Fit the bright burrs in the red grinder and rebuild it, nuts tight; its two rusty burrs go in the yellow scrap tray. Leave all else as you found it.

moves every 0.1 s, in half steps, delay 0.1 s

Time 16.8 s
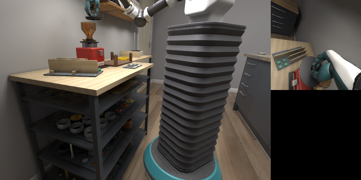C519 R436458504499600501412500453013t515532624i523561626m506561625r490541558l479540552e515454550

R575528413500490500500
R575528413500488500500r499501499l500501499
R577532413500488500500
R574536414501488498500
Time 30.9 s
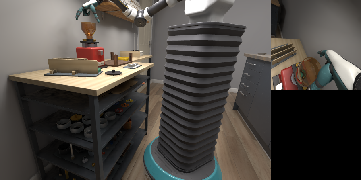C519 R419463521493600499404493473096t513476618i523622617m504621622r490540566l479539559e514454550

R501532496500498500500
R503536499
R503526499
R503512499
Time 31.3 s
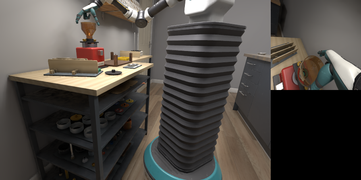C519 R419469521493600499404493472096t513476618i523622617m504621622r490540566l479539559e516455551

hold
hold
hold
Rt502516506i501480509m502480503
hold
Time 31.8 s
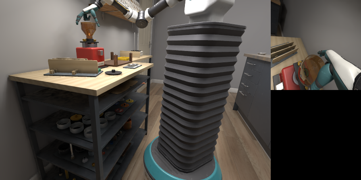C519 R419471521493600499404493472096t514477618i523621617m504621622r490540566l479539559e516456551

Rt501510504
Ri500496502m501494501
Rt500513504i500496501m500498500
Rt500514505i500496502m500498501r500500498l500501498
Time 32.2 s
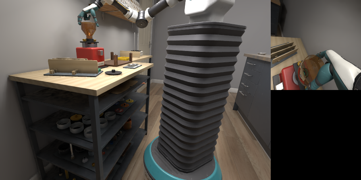C519 R419470521493600498404493472096t515483621i524607624m506603625r490540566l479539559e516456551

Ri500495502r500500497
Rt501511504l500500498
Rm500496500r500501497l500500498
hold
hold
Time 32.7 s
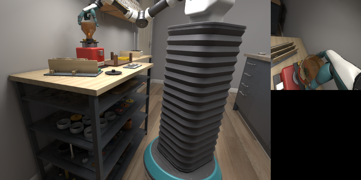C519 R420470521493600499404493472096t514486622i524609623m506604625r490541562l478539556e516456551

Ri499493502l501501499
R501496496t501512504i499492503m500495501r500500499
R501490496
R501486496
hold
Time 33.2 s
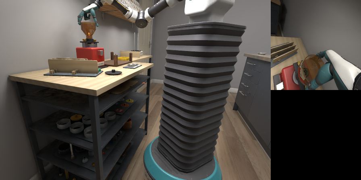C519 R420470521494600499404494472096t515486622i524608623m506604626r490541561l479540555e516456551

Rt500513504i499491503m500493501r500500498l500500498
R503494499
Rt500516504i499490503m500492500r500501498
hold
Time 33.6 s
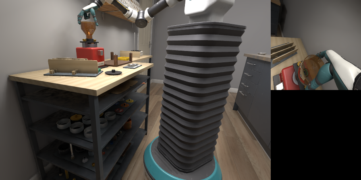C519 R419469521493600499404493472096t515486623i524607624m506603626r490541559l478540553e516455551

Rt500518504i499490503m500491500r500501498l500501499
R503488499t500519504i499489503
R503476499
R503466497m500490501r500501498l500501499
R503460497
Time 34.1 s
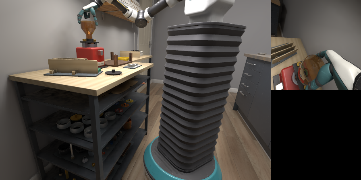C519 R419467521493600499404493472096t515488623i524607624m506603625r490542557l478541552e515455551

R502460484500502500500
R503464463500504500500
R506480432500508500500
R507502407500510500500
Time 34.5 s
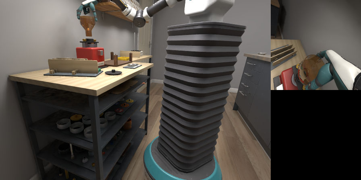C519 R420460518493600498404493473096t515488623i523607624m506603626r490543556l478542551e512455546

R506522391500512500500
R505534389500512500500
R507538389500512500500
R506538391500512500500t499517504m501490501l500500499
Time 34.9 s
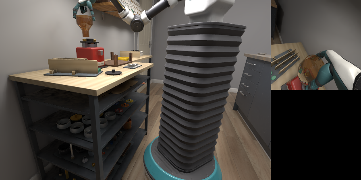C519 R420464499493600499402493481096t515488623i523607624m506603626r490543556l478542551e507467523

R508538392500512500500
R507536394499512502500
R508538392499512502500
R508538392500512500500
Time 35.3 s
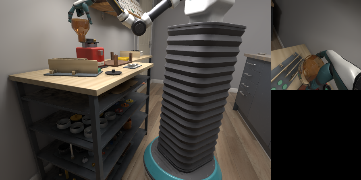C519 R421472477493600498401493489096t514487623i524606624m506603626r490543556l478542551e509475498

R506538391500512500500
R506538391502512501500
R507538394502512501500
R507540394499512502500
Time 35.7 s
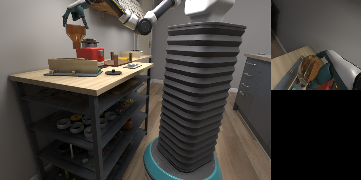C519 R422481456493600499400493498096t514488623i524605624m506603626r490543556l478542551e515476476

R506544396499512502500
R507552400499512502500
R508562409500510500500
R508576422498510499500
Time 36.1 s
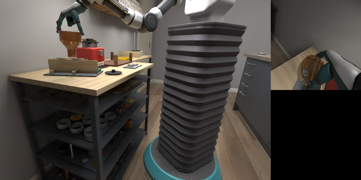C519 R423490435493600500400493506096t514488623i524605624m506603626r490543556l478542551e520473461

R505584440t501516504
R504586461499504502500
R502574482
R505554493
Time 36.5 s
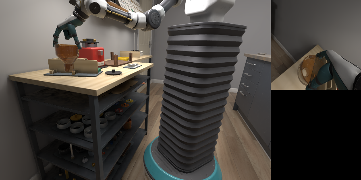C519 R424507422493600500401493511096t514488623i524605624m506603626r490543556l478542551e523471456

R503532499
R504522501
R504514501
hold
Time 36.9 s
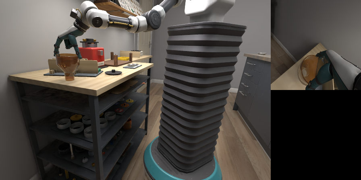C519 R424516421492600500401492511096t514488623i524605624m506603626r490543556l478542551e523472456

hold
hold
Rt499495498i501505498m500507499
Rt499491496i501503499m500508499
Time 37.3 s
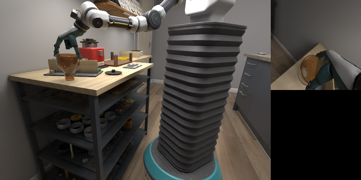C519 R424516421492600500401492511096t514488623i524605624m506603626r490543556l478542551e523472456

Rt499488495i502503499
Rt500494497i502503498m501508498l501500500
R504496500t500501500i502503498m500507498
Rt500505502
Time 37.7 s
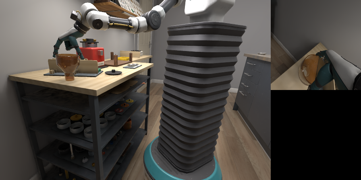C519 R424518421493600500401493511096t513477619i526610622m507613624r490543556l478542551e523472456

Ri500506497m500503499
Ri499507496m500502500
Ri499507496
Rt500499500i499504498m499502500
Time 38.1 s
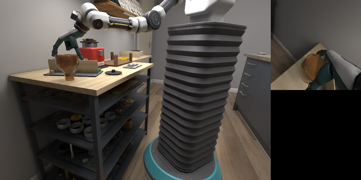C519 R424518421493600500401493511096t513482621i526617618m506617623r490543556l478542551e523473456

Rt499497499i498499501m499503500
Rt499496498m498503499
Rt499496498i498499501
R503486499
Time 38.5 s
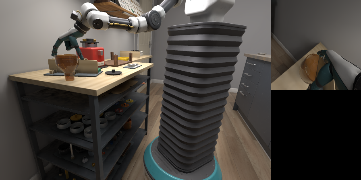C519 R424518421493600500401493511096t513479619i524618618m505621623r490543556l478542551e523472456

R503466499
R503450499t500499500i499502499m500501500
R503446499
R503458499i500502499
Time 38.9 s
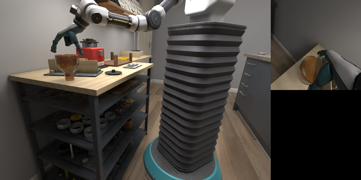C519 R424512421492600500401493511096t512478619i523620618m504622622r490543556l478542551e523472456

R503476499
hold
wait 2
Rt501505502i500493504m501493502r500498504l501498502
Rt502507503i501489505m501489502l501498505
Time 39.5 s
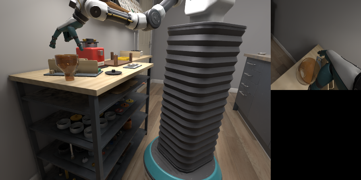C519 R424508421493600500401493511096t512477619i523621617m504622622r490543556l478542551e523471455

Rt502508504i501488506m502488503r500498507l500498504
Rt502506503i500492504m501492502r500500504
Ri500495502m501495501r500500502l500499505
Rt501502501r500500502
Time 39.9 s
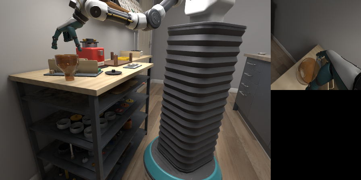C519 R424508421493600500401493511096t514485622i524609623m506610625r490541562l478540555e523471455

hold
Rr500500502
Rm500499500r500500502
R503490510500504500500t500512502i500483502m500487500r500499502
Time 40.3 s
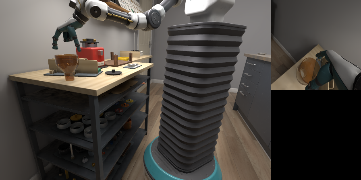C519 R424508421493600500401493511096t515487623i524606624m506607625r490541564l478539559e523471455

R500478528498508499500
R497468559498516499500t500513501i500486501m500489500
R493466589499524497500t500508500i500490500m500488500
R491468610499532497500t500505500i500490500m500488500
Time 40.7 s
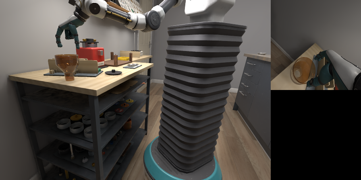C519 R423504429493600499402493519076t515501625i524589626m506594625r490540566l479539559e522473457

R489468615499534497500t500505500i500490500m500488500
R489468615500532496500t500507500i500489500m500488500
R489468615500532496500t500508500i500488500m500488500
R492468614501532496500t500508500i500494500m500488500
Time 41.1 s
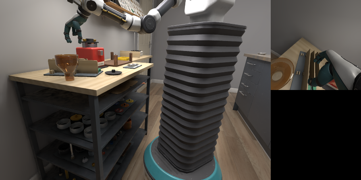C519 R420498452496600499409496541054t515508625i524576626m506578626r490540566l479539559e518475467

R492468614501534498500t500509500i500494500m500494500
R491468616501534498500t500509499m500496499
R489468615499532497500t500511499
R489466617500532496500t500503499i500498499m500497499
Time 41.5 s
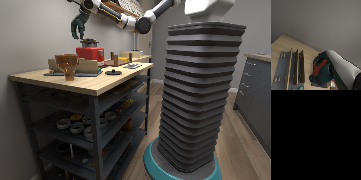C519 R418493476497600500420498561035t515519625i524569626m506569625r490540566l479539559e512475478

R490466614501532496500t500506499i500496499m500495499r500501498l500500498
R491468610501532496500t500501500i500500499m500501500r499500500l501500500
R492472602501530498500t500507499i500498499m500499500r500500499l500500499
R496484581501524498500t500501501i500503501m500503501r500500501l500500501
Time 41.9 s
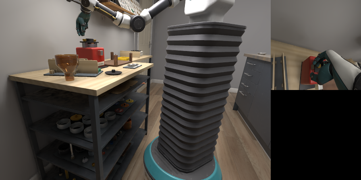C519 R415487499500600500436500577027t515524624i524566625m506567624r490540565l479539559e506470491

R498502551500514500500t500503500i500499500m500498500
R501512522500506500500t500499501i500502501m500501501
R502508505i500501500
hold
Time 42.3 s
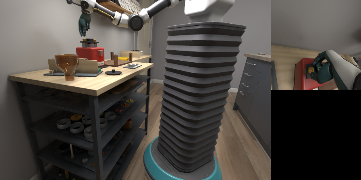C519 R414488508500600500443500582026t515526624i524567625m506567625r490540566l478539559e503468497

R503496497502500501500m500501500
R503496499
hold
hold
hold
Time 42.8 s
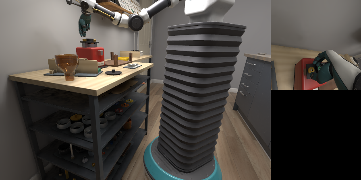C519 R414488508500600500443500582028t515526625i524568625m506568625r490540566l478539559e503468497

R504496500
hold
hold
R504494500
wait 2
R506502502
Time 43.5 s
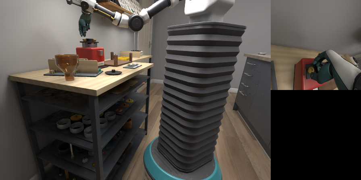C519 R414488508500600500443500582028t515526625i524568625m506568625r490540566l478539559e504468497

R506508502
R506518502
R504524500
R504526500
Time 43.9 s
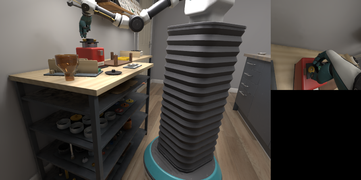C519 R415491509500600500443500582028t515526625i524568625m506568625r490540566l478539559e504469497

R503522499
R503512499
hold
hold
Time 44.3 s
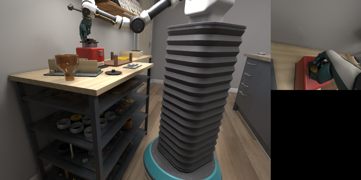C519 R415495509500600500443500582028t515526625i524568625m506568625r490540566l478539559e506471498

hold
R504496500500502500500t500506500i500495500m500495500
hold
Rt500501500i500495500m500495500
Rt500504498i500499499m500499499
Rt501518494i499492497m500493496r500500498l501500499
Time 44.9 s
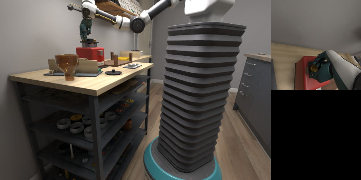C519 R415495509500600500444500583022t515527625i524564626m506564625r490540566l478539559e506471498

Rt503532488i498486495m499487494r500500497l501500497
Rt504538483i497483494m499485493
Rr500500497
R500494500500474500500i497482494r500500497l501501497
R499494502500432500500t507535484m500486494
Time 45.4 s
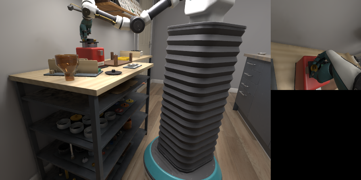C519 R415495509501600500444500583016t513531624i523563625m506561624r490540563l479539557e506471498

R501494503499396502500i498482493r500500497
R501494503497382501500t508533485m500488494r500500497l500500498
R501494498499404502500t507530488i497485495m499490496l500500498
R501494496499446502500t506526490i497487496m499492497r500501498
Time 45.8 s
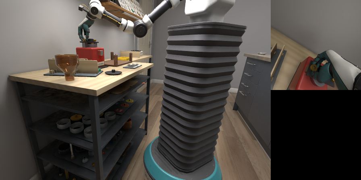C519 R415495509501600500407501538015t513531624i525563625m507560624r490540559l479540554e511476513

Rt505525491m499494498l500501499
Rt504523492m500495498r499501498l500501499
Rt504521493i497487496m500496498r499501499
Rt503515495i498491497m500497498
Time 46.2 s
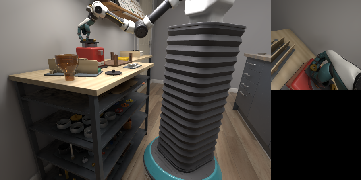C519 R415495509500600500401500515016t515531624i524564626m506560624r490541557l479541552e513476519

R501494496t501505498i499497499m500499499r501500500
Rt500499500i501501500m500501500r501500501
Rt500497500i501503500m500503500
Rt500496500i500504500m500504500
hold
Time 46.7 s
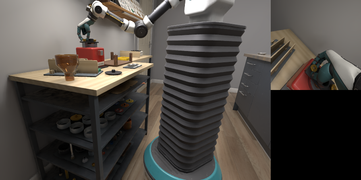C519 R415495509500600500401500515022t514528624i525566626m506563624r491541558l479541552e513476519

Ri500501500
hold
R499496497
R486496480500502500500
R474496471t501500500m500501501r500498503l500499502
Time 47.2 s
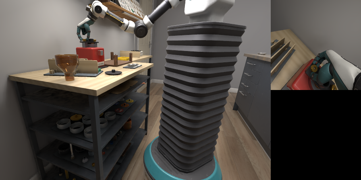C519 R414495509500600500401500515026t514526624i525568626m506565624r491542558l479541552e513476519

R483496505500502500500
R506496553r499499502
R535496556t499504500r499501501l500500502
R551496523t493508499
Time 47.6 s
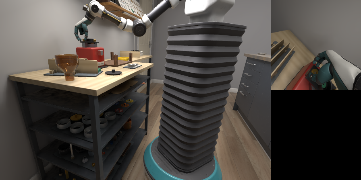C519 R412495509501600500401501516032t522520625i525568626m506566625r491540560l479540553e511474517

R537496464t496506499r500500502
R505496427t499501500i499499500m500501500r500500502l501499502
R472496432i499494499r500500502l501499502
R456498469i499492499r500500502l500500502
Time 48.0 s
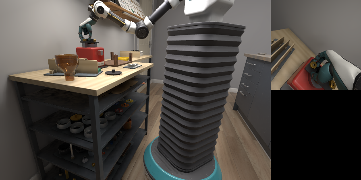C519 R417495508500600500402500517029t514527624i525573626m505569626r490540562l478540555e514477519

R471496532i500498500m501495499l500500501
R501496573m501499500r500500502l500500502
R536496564i500501500
R552496526t491505499
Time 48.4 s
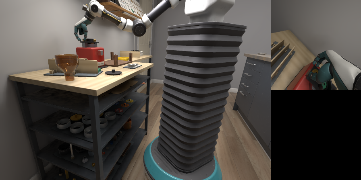C519 R411495508501600499401501516030t523522625i524567626m506566625r490540564l479539557e510474517

R535496464
R504496425m500501500r500500501l500500501
R470496431t501500500
R456498469t501500500i500492498
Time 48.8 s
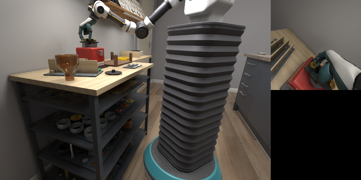C519 R417495508500600500402500517030t514527624i524573626m506570626r490540565l479539559e514477519

R471496532i500498500m500496499
R503496573
R537496563
R554496528t490504499
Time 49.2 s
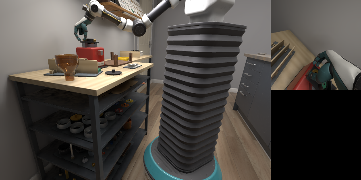C519 R411495508500600499401501516029t524523625i524567625m506567625r490540566l478539559e510474517

R535496464
R502496424t499501500
R471496429
R456498469i499492498
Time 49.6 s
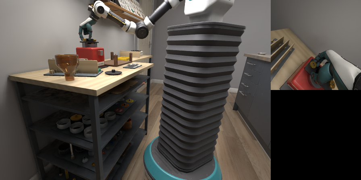C519 R417495508500600500402500517030t514526624i524573627m506569626r490540566l478539559e514477519

R471496532i500498499
R501496573i500501500
R538496565
R552496526t491505499i500501500
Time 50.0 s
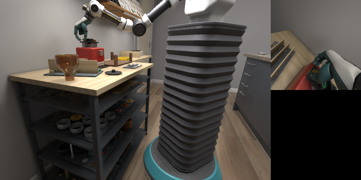C519 R411495508501600499401501516030t523522625i524566625m506567625r490540566l478539559e510474517

R535496464
R502496424
R471496429
R456496469t501500500i500492499
